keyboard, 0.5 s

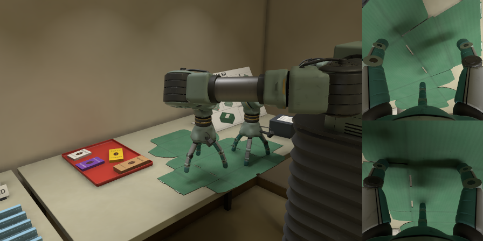R 271 573 1177, 0 100 0, -97 0 -23, 142, tips 0 -82 147, 66 47 147, -72 41 146. L 68 532 1039, 0 100 0, -76 0 -65, 142, tips 0 82 147, 71 -41 147, -71 -41 147. Base. Camera 1367, -1 33 94, 100 3 0

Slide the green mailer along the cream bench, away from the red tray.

R> a11 r27 w10 thumb 0 -2 -2 index 4 -5 -1
